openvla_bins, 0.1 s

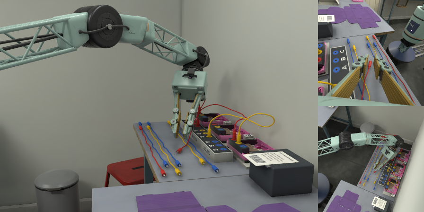R 74 81 1105, -21 78 -59, -96 -6 26, 21. Base. Camera 385, 0 -98 -21

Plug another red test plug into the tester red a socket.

128 128 128 128 128 128 30 128 128 128
